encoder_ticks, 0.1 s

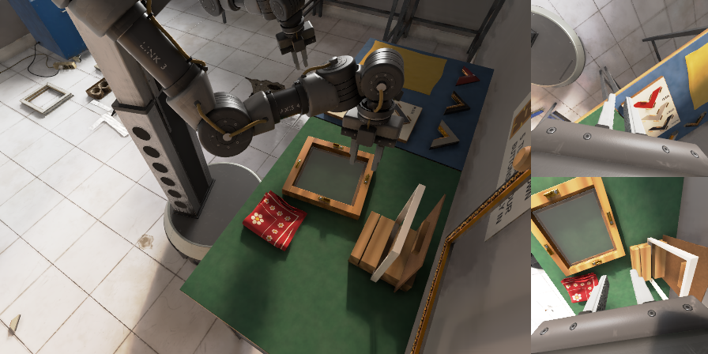R joints 29 5 -35 83 32 -109 103, 561 -183 197, 7 -16 -99, 96 -25 11, 38. L joints -12 14 -20 124 -12 -99 -29, 337 226 151, 21 11 -97, 87 44 24, 16. Torso joints 916. Base. Camera 480 -647 741, -19 55 -81, 96 26 -5
2380,2103,1655,2988,2412,810,3222,38,1912,2210,1823,3454,1915,925,1724,16,916,0,0,2048

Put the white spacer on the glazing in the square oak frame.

2439,2088,1741,2899,2391,813,3158,38,1913,2209,1823,3454,1915,924,1723,17,916,0,0,2048
